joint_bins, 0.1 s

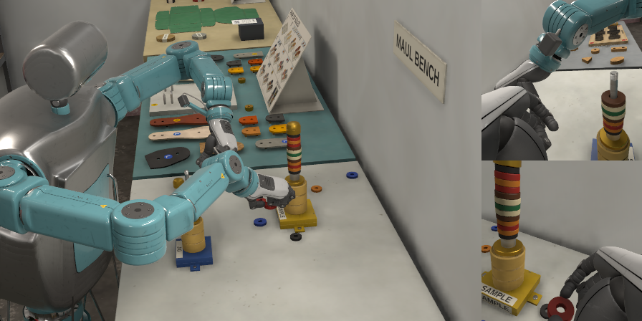R joints 100 17 -90 96 59 -49 82, 551 104 108, -13 48 -87, 95 31 2, 14, tips 17 26 107, 18 65 108, 6 45 63. L joints 120 69 -101 132 107 -44 31, 405 125 165, -30 -40 -87, -79 61 -1, 32, tips 16 -14 108, 16 -79 109, 6 -44 73. Torso joints 193. Base. Camera 844 -1277 902, -23 87 -43, 97 23 -5

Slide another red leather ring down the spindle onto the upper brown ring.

131 135 130 142 130 123 132 0 128 128 128 128 128 128 128 128 128 123 125 129 110 140 122 106 85 128 128 128 128 128 128 128 128 128 128 128 128 128
